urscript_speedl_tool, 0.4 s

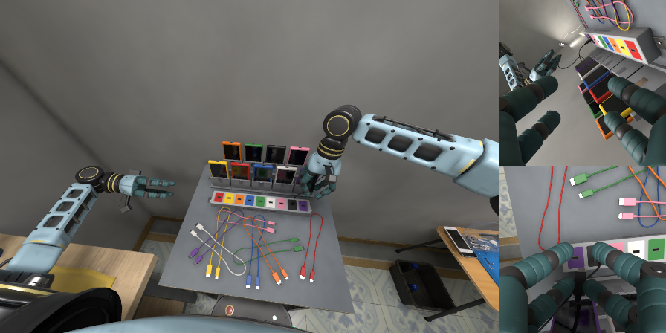R 194 431 288, -8 98 -18, -98 -4 20, 14, tips 19 -15 131, 19 15 131, -19 7 128, -19 -15 131. L -275 465 313, 98 21 -2, -16 78 61, 42, tips 19 29 131, 19 -29 131, -19 -29 131, -19 29 131. Base. Camera 620, 0 75 67, 100 0 0

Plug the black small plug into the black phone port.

speedl(in_tool([-0.184, 0.137, -0.102, 0.09, -0.78, -0.08]), a=5) # right
rq_move(222) # right
set_thumb([0.000, 0.000, 0.000]) # right
set_index([0.000, 0.000, 0.000]) # right
set_middle([0.000, 0.000, 0.000]) # right
set_ring([0.000, 0.000, 0.000]) # right
speedl(in_tool([0.000, 0.000, -0.001, 0.00, 0.00, 0.00]), a=5) # left
rq_move(158) # left
set_thumb([0.000, 0.000, 0.000]) # left
set_index([0.000, 0.000, 0.000]) # left
set_middle([0.000, 0.000, 0.000]) # left
set_ring([0.000, 0.000, 0.000]) # left
set_base([0.000, 0.000, 0.000])
